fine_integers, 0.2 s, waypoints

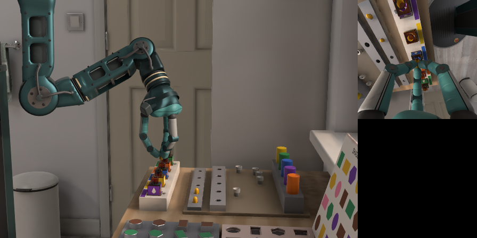R 342 22 95, 0 0 -100, -70 71 0, 5, tips 0 -11 153, 9 5 152, -10 6 152. Base. Camera 471 -1232 422, -7 98 -19, 100 7 0
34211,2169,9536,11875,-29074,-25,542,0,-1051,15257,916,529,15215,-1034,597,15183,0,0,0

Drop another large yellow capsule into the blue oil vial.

34210,2170,9330,11869,-29070,-32,0,0,-818,15105,440,243,15038,-571,318,15022,-24,0,-3
